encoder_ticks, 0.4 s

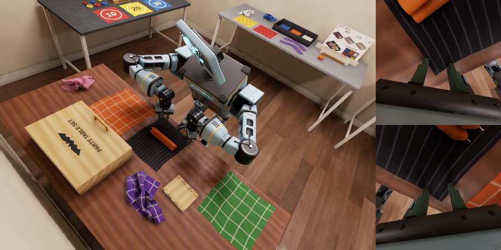R joints 129 34 -95 128 91 -86 49, 385 -107 14, 0 0 -100, 70 -71 0, 40. L joints 125 35 -90 128 89 -90 48, 391 108 19, 0 0 -100, -71 -71 0, 40. Torso joints 274. Base. Camera 1048 412 1005, -58 -29 -76, -63 75 19
3511,2437,968,3507,3079,1070,2611,40,3471,2444,1021,3502,3066,1030,2596,40,274,0,0,2048

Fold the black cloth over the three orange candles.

3508,2435,965,3505,3074,1072,2611,40,3465,2443,1016,3500,3057,1033,2595,40,274,0,0,2048
